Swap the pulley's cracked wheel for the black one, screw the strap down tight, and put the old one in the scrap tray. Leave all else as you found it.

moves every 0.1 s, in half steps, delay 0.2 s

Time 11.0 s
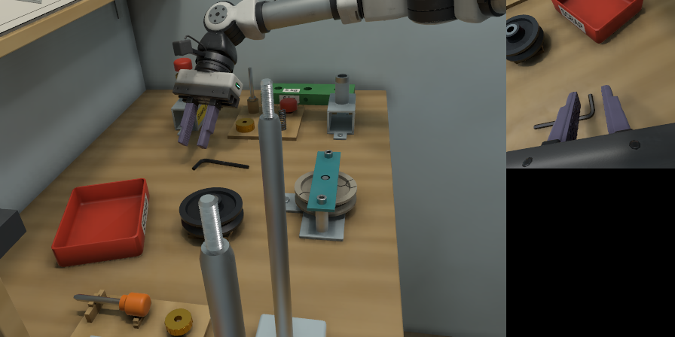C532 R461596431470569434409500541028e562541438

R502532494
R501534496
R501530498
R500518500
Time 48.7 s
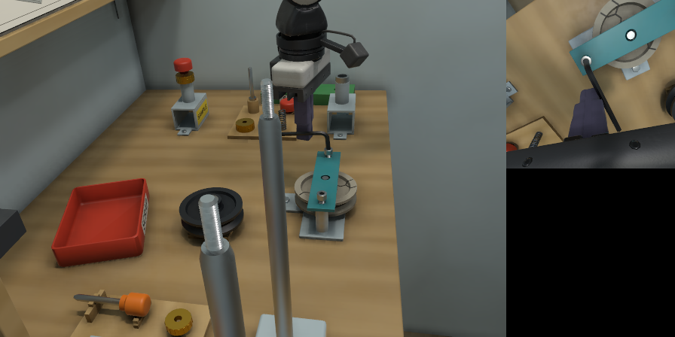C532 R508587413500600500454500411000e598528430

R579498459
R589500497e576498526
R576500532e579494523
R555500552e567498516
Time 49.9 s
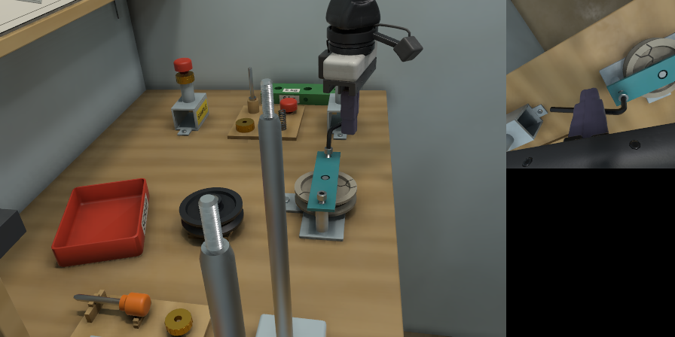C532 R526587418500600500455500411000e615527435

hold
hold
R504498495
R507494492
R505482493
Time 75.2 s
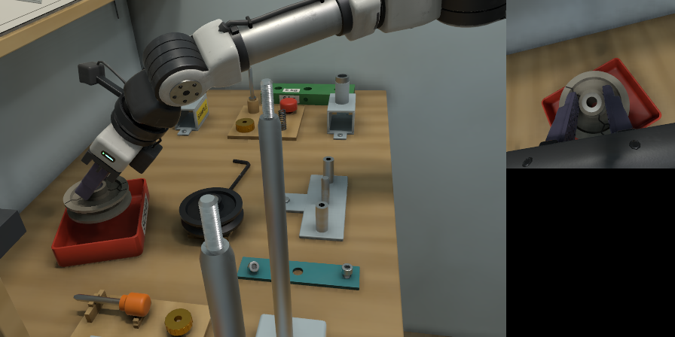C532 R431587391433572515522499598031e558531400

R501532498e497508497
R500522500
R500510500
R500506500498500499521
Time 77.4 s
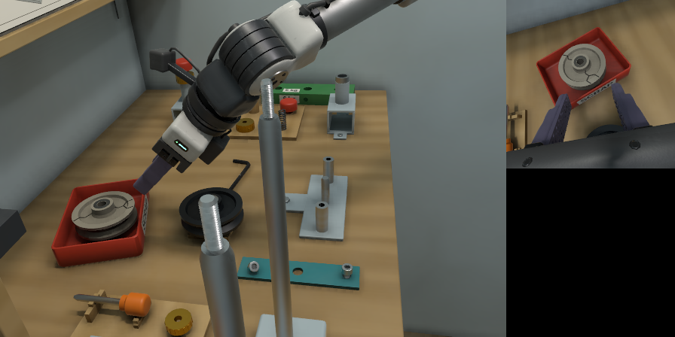C532 R456583390432571517524499597052e576521417

R548512498500502500500
R524508498
hold
R501500498500500500500
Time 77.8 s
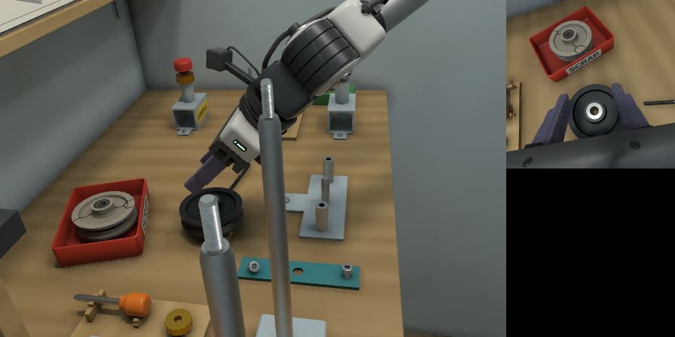C532 R471585389431570518525499597052e586519423

hold
hold
R498510499
R496518499
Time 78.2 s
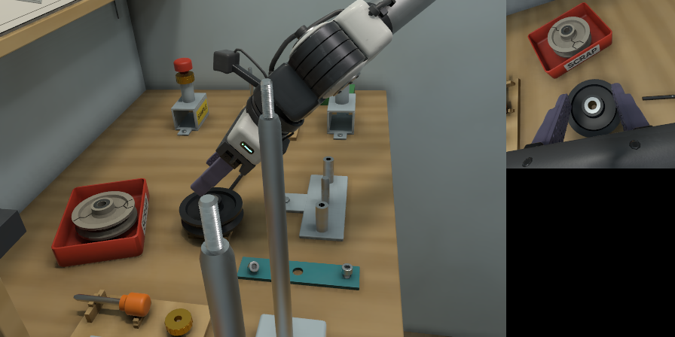C532 R472585389431570518526500597052e586519424

R495528496
R495532496
R497534497
R500528500
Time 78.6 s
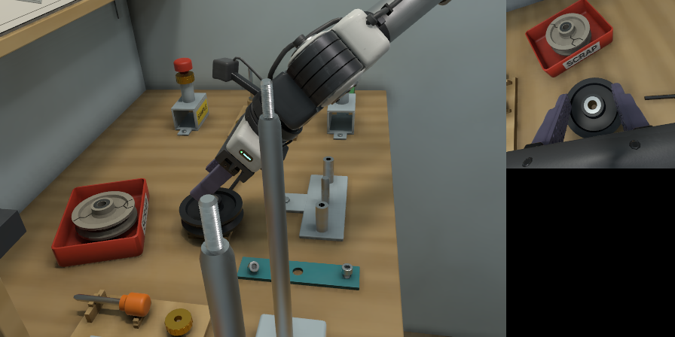C532 R471588389432571518526500597052e585521423

R500518500
hold
hold
R500500500500500500460
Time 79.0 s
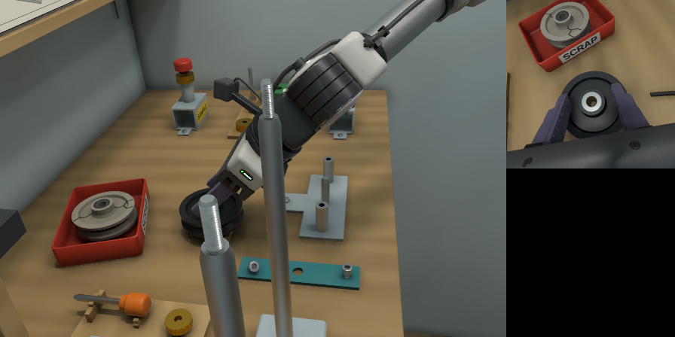C532 R471594388432571518526500597052e584525423

R500500500500500500460
R500500500500500500460
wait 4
R500500500500500500462
hold
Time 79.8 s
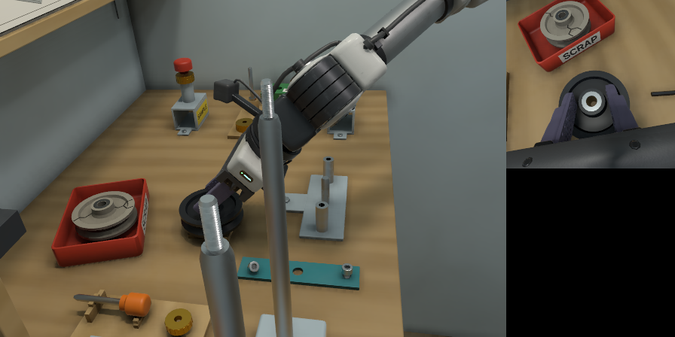C532 R471594388432570518526499597032e584525423

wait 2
R500496500
R500490500
R499480502
R502476501
R502482501
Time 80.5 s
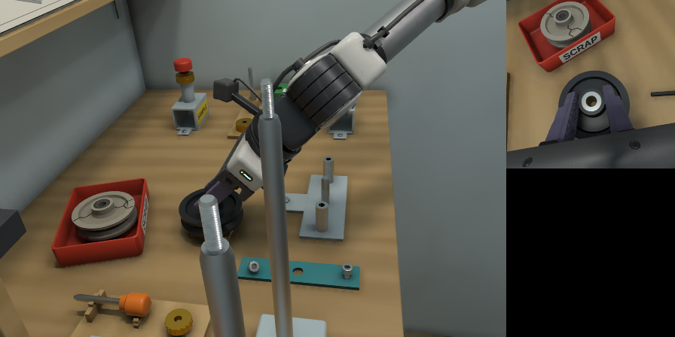C532 R471593388432571518526500597031e584525423

R500492500
hold
hold
R500472500
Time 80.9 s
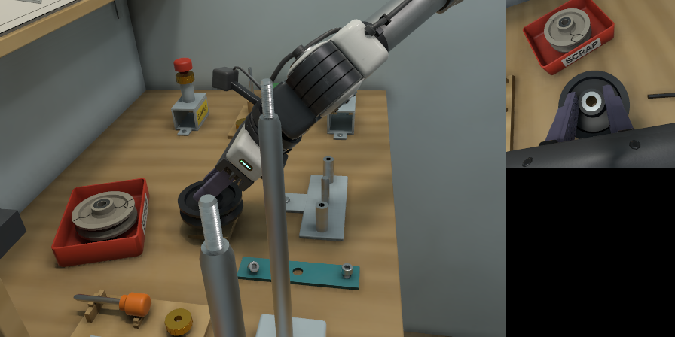C532 R471590388432571518526499597031e585523423

R504448501
R528436506500504500500
R554446509500506500500e544454514
R577464516500508500500e564460524
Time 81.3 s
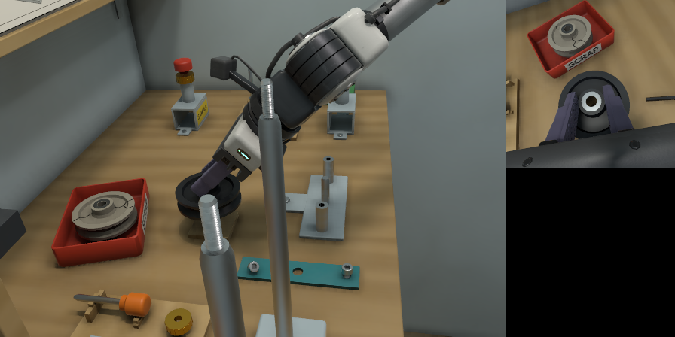C532 R471585389432571518526500597031e585520423

R591482519500508500500e573474527
R597494519500508500500e578482527
R597500519500508500500e577484522
R596502518500508500500
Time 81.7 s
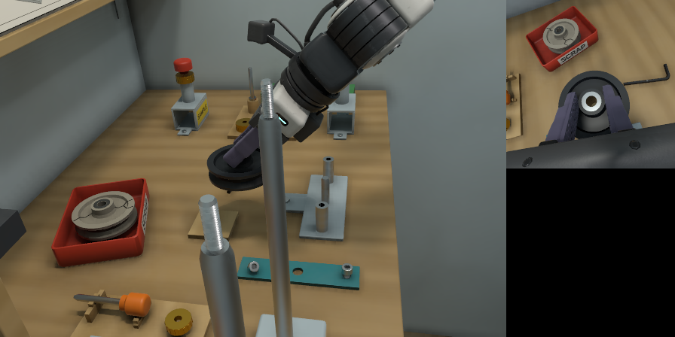C532 R485577391432570522530500595031e597512427

R591506519500508500500
R574512514500508500500
R555518512500506500500
R530518505500504500500
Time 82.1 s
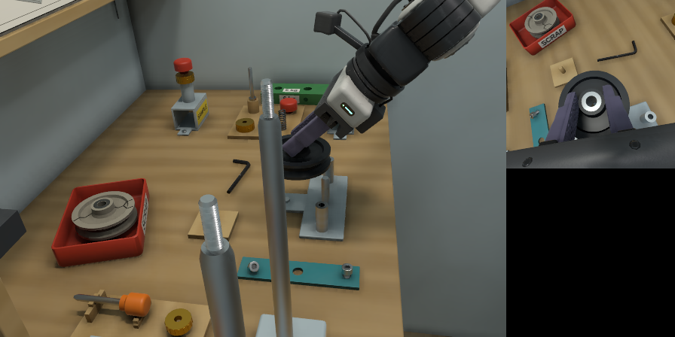C532 R505577395434570526536500593031e613510432

R512514502
R500508500
hold
R500500500
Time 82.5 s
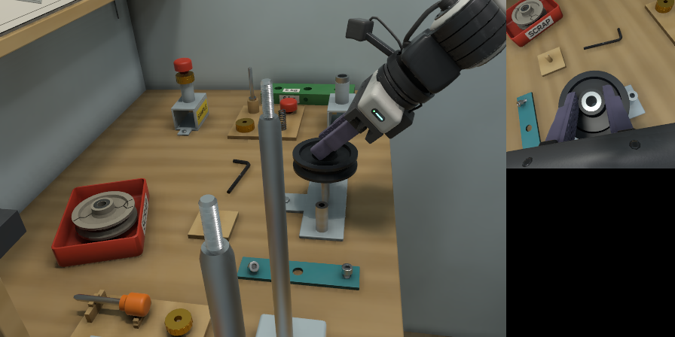C532 R512581396434570528538500592031e619512433

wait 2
R503502499
R503506499
R503510499
R500514500
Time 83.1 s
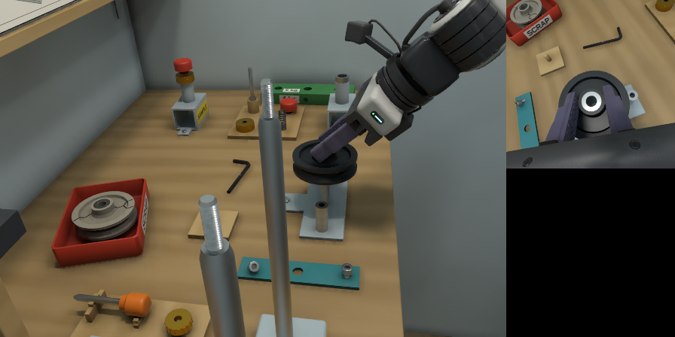C532 R512581397434570528539500592031e618512433

R500524500
R500532500
R500538500
R501540498
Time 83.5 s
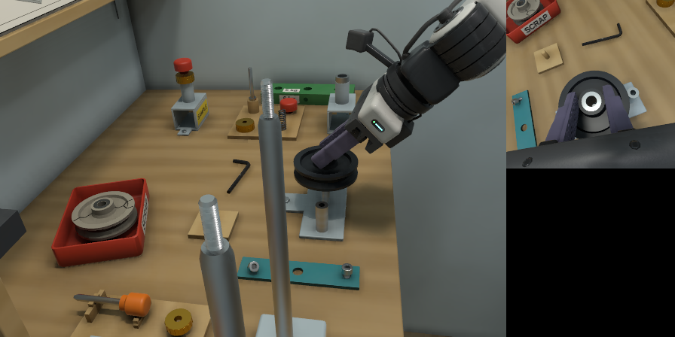C532 R512585397434570528539500592031e618515434

R501536498
R500528500
R500514500
R502506501498500499523
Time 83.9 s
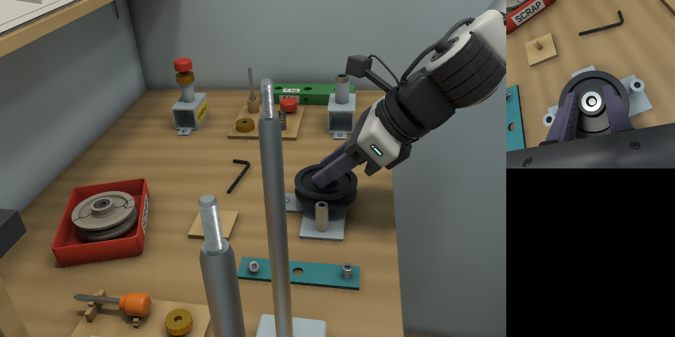C532 R512593396434570528539500592031e616521435

hold
hold
R500500500
hold
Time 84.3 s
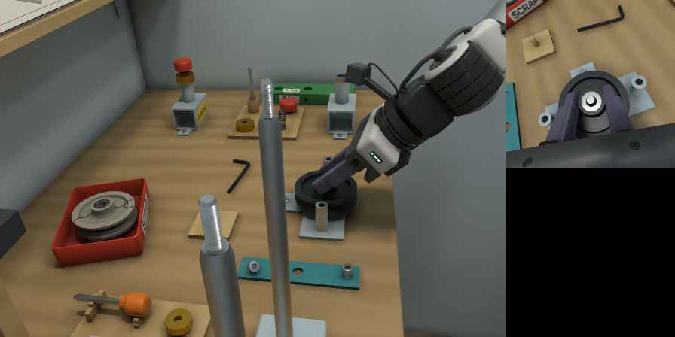C532 R512595396434570527538500592031e616522435

hold
hold
hold
R500486500500500500493
R500472496
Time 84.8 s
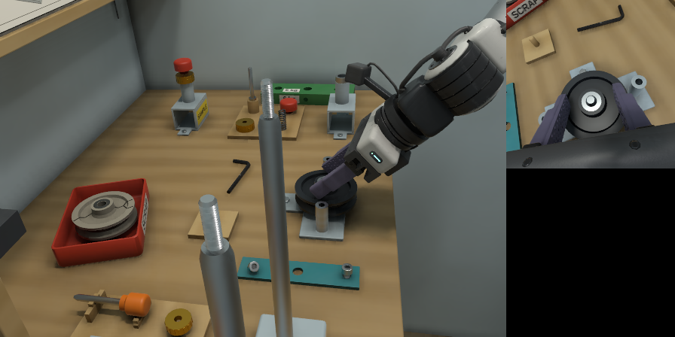C532 R512595396435571527539500592054e616522435

R491458473501496498500
R477456447501490498500
R467468417501486498500
R461484403501486498500
